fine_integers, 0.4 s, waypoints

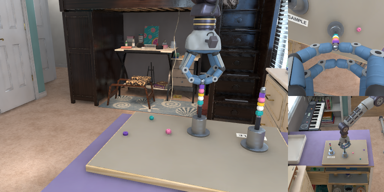R 939 26 167, 0 -1 -100, -99 14 0, 9, tips 18 -13 130, 18 12 130, -18 7 130, -18 -6 130. Base. Camera 631 -570 334, 22 93 -30, 97 -23 0
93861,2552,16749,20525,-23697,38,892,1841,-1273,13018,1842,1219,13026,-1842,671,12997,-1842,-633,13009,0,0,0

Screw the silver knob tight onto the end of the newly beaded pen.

94119,2531,16805,19147,-24932,19,0,1841,-698,12748,1842,357,12573,-1842,-179,12504,-1842,194,12590,-2,-9,1
